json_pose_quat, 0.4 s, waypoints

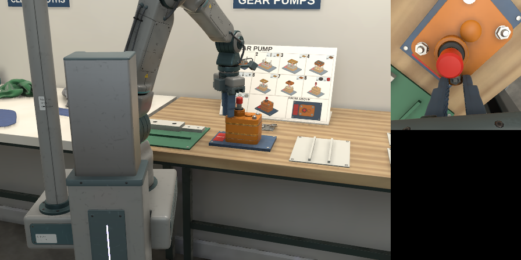R 316 -289 103, 1 0 -100, -85 -52 0, 18. Camera -1068 -212 492, 95 2 -31, 2 -100 -1
{"arm": {"position": [0.316, -0.289, 0.103], "rotation": [0.001, -0.872, 0.490, -0.003], "gripper": 0.018}}

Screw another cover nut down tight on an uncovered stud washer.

{"arm": {"position": [0.313, -0.294, 0.103], "rotation": [-0.001, -0.999, 0.048, -0.001]}}
